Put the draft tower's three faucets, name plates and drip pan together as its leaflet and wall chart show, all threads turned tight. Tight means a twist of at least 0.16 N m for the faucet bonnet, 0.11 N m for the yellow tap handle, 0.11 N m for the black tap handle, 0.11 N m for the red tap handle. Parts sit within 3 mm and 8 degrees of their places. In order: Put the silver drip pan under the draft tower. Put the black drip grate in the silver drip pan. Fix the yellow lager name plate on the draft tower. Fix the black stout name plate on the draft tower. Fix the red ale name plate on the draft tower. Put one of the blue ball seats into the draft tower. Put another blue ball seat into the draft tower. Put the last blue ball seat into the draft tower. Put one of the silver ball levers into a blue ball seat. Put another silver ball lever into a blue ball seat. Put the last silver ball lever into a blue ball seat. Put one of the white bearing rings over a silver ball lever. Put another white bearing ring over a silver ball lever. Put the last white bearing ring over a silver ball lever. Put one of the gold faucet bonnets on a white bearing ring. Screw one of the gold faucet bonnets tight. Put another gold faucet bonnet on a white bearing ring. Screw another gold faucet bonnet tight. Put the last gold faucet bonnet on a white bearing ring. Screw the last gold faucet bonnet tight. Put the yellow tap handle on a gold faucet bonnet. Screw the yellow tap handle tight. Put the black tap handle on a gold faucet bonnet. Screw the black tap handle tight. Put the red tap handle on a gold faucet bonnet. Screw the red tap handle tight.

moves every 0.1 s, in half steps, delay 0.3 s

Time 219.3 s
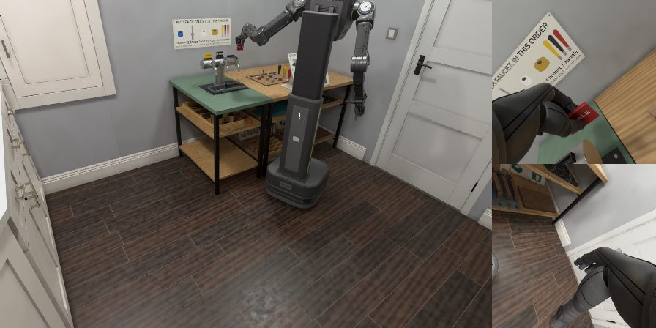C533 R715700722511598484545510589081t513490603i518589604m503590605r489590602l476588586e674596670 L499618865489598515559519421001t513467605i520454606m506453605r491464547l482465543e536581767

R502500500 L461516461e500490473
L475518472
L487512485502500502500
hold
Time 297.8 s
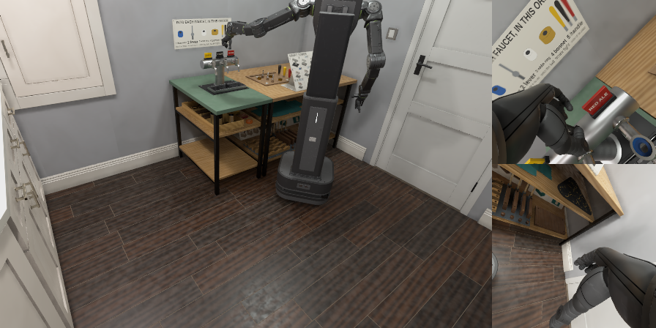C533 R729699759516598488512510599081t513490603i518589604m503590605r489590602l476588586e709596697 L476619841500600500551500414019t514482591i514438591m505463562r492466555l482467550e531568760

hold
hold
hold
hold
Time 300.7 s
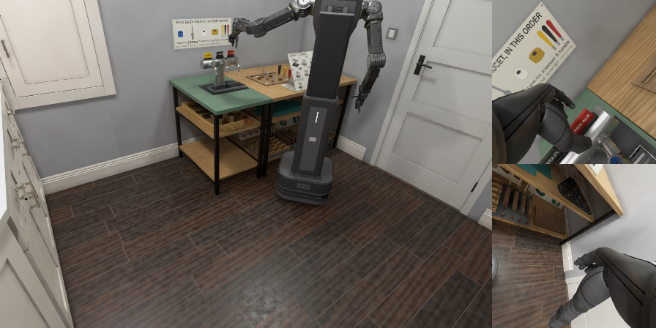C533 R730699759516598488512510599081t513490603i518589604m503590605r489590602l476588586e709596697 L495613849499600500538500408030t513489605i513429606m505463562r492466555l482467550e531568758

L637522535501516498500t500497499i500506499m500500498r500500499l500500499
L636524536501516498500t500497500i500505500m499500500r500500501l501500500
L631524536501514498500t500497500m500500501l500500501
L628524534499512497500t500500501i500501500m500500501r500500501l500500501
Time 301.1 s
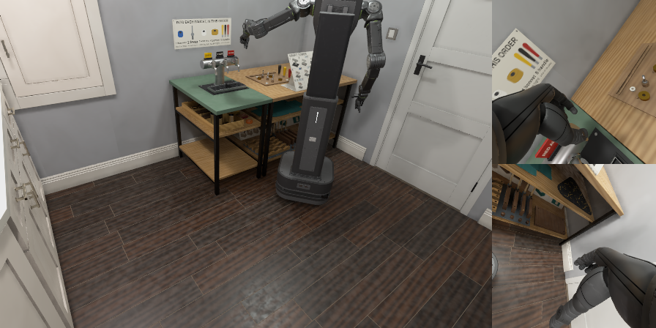C533 R730699759516598488512510599081t513490603i518589604m503590605r489590602l476588586e709596697 L514616854499600499529500404016t513480605i513439606m505463562r492466555l482467550e532569758

L616524531501512498500t500496499i500505499m500500499r500500499l500500499
L603522528501510498500t500499500i500501500m500500501r500500499l501500500
L588518522501510498500t500497499i500503499m500500499
L572514517500508500500t500501500i500499500m500500501l500500501
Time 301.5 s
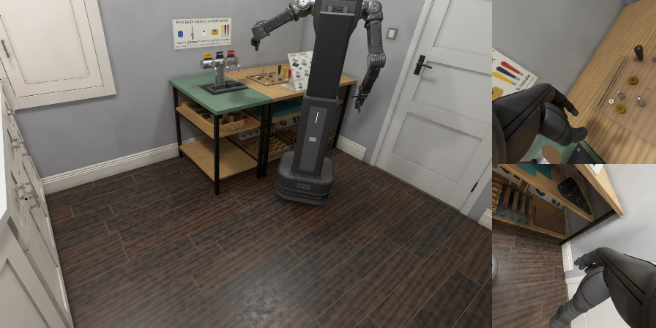C533 R730699759516598488512510599081t513490603i518589604m503590605r489590602l476588586e709596697 L536620860499600500521500402012t513478604i513443606m505463562r492466556l482467550e533573763

L546508510500506500500e503504521
hold
hold
hold
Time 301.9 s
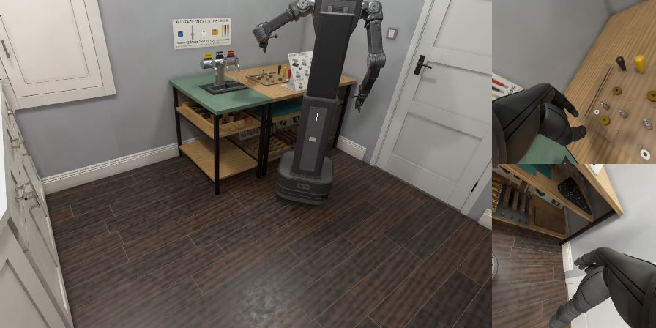C533 R730699759516598488512510599081t513490603i518589604m503590605r489590602l476588586e709596697 L552624865499600500516500401009t513476604i513446605m505463562r492466555l483467550e536576769

hold
hold
hold
L501500498
hold
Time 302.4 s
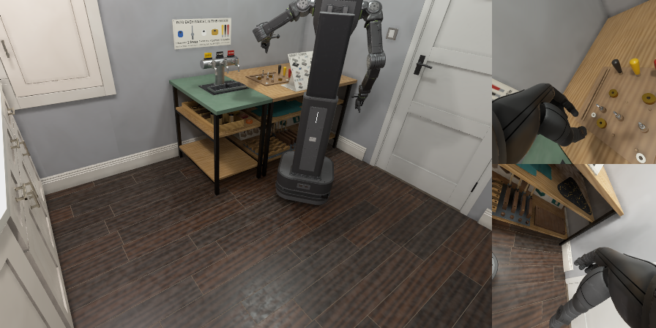C533 R730699759516598488512510599081t513490603i518589604m503590605r489590602l476588586e709596697 L554624865500600500514500401011t513477604i513445605m505463563r492466555l482467550e535576771

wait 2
B499501504
B496504516
B493509533
B489513548
B486515559
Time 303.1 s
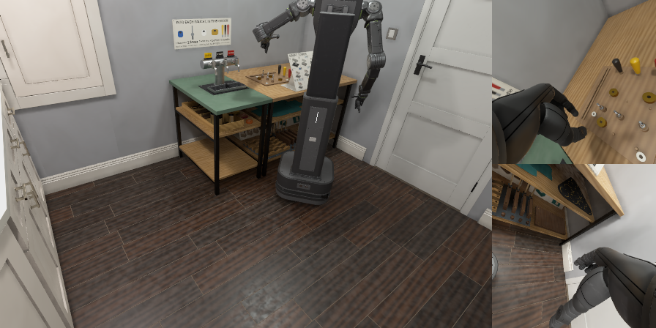C533 R729700760516598489510510599081t513490603i518589604m503590605r489590602l476588586e709596697 L552624863499600500516500401011t513477604i513445605m505463563r492466555l482467550e534576768

B485516566
B485516566
B486515561
L506498500500500500500 B488513551
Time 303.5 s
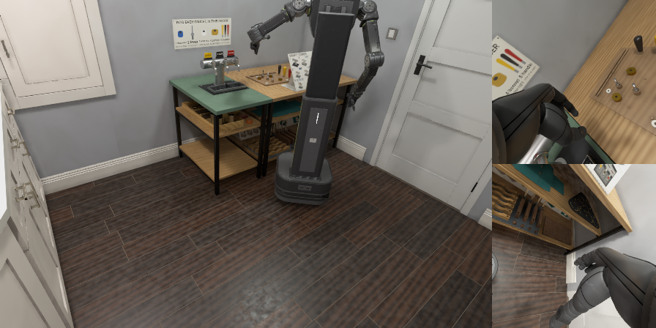C533 R718699768518598491496510599081t513490603i518589604m503590605r489590602l476588586e708596702 L528625845500600500530500405011t513477604i513445605m505463563r492466555l482467550e526576752

B492510537
B496505519
hold
hold
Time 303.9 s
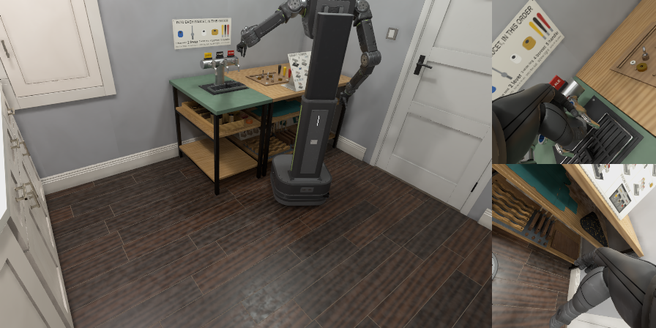C533 R705699775519598494479510597081t513490603i518589604m503590605r490590602l476588586e706596710 L505625819500600500546500411011t513477604i513445605m505463563r492466555l482467550e518576725

hold
hold
hold
hold
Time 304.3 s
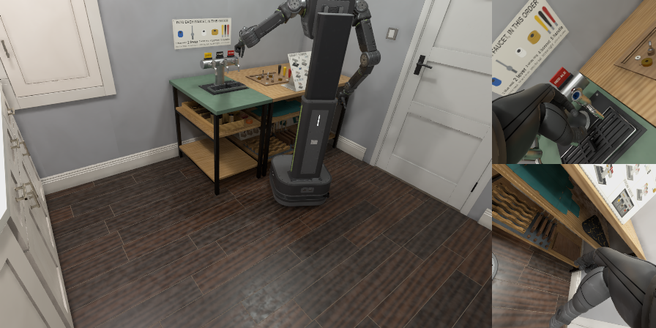C533 R704700777519598495477510597081t513490603i518589604m503590605r489590602l476588586e705596711 L503625816500600500547500412011t513477604i513445605m505463563r492466555l482467550e517576720

hold
hold
L505500504
L514510512500506493500
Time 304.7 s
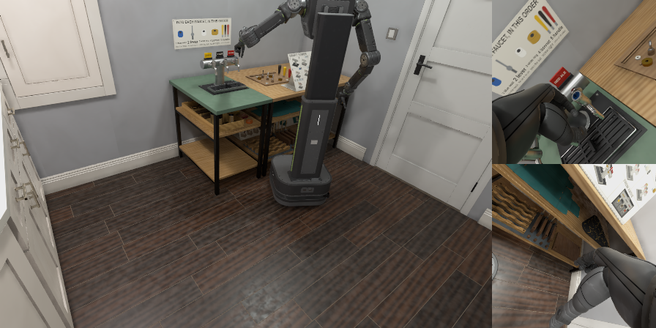C533 R703699776519598495477510597081t513490603i518589604m503590605r489590602l476588586e705596711 L502625816500600500547500412011t513477604i513445605m505463563r492466555l482467550e517576720

L527522525501512484500
L542538541500520477500
L553548553501526472500
L561556559500530467500
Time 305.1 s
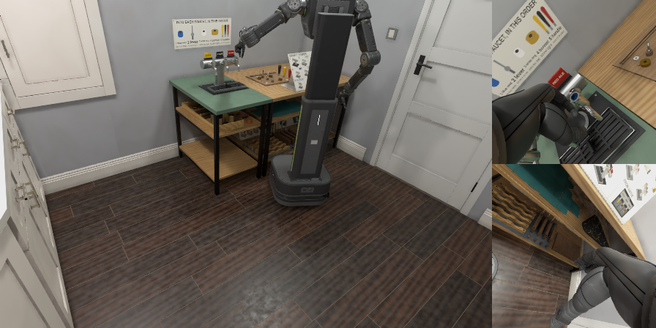C533 R704699776519598495477510597081t513490603i518589604m503590605r489590602l476588586e705596711 L504626817502600499546499411011t513477604i513445605m505463563r492466555l482467550e517576721

L563560562500530467500
L566566566495526476500
L569572570488522491500
L576578576482518509500
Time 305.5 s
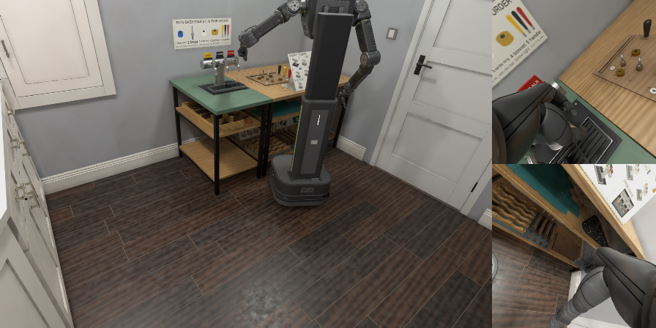C533 R703699777519598495477510597081t513490603i518589604m503590605r489590602l476588586e705596711 L514635827521598497529491405011t513477604i513445605m505463563r492466555l482467550e517579732

L579582580475516524500
L586584583472514532500
L591580582472512536500
L598566578480510533500
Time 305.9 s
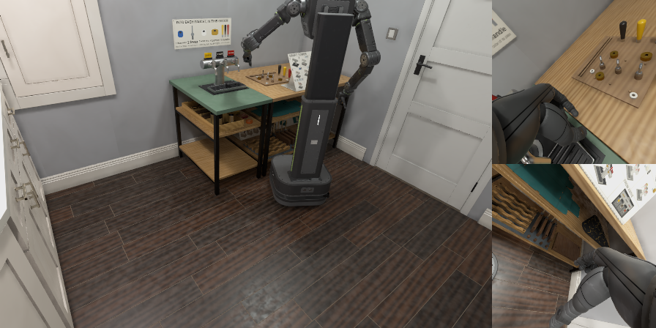C533 R703699776519598495477510597081t513490603i518589604m503590605r490590602l476588586e705596711 L524647837522597487519483403011t513477604i513445605m505463563r492466555l482467550e521586745

L607552574491508527500
L618532565509504518500
L624516556523502507500
L624500546531500501500
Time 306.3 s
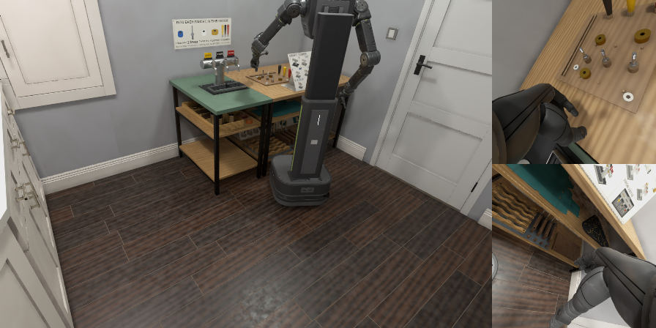C533 R704700777519598495477510597081t513490603i518589604m503590605r489590602l476588586e705596711 L538660850503596472517472406011t513477604i513445605m505463563r492466555l482467550e535592766

L618492538529498498500
L606492532526498498500
L589496527525498496500
L566502520523500497500
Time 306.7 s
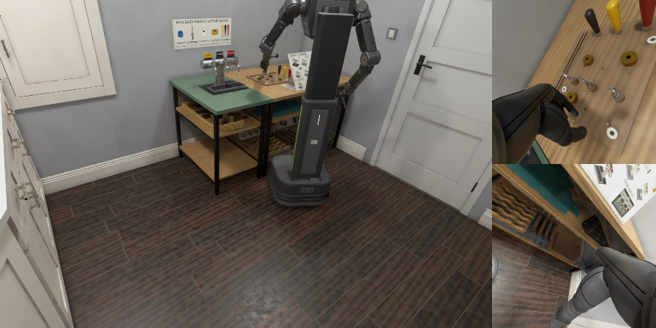C533 R704700777519598495477510597081t513490603i518589604m503590605r489590602l476588586e705596711 L558663861498598483517483403011t513477604i513445605m505463563r492466555l482467550e548596774

L544506511519500498500
L522506503512500499500
hold
hold
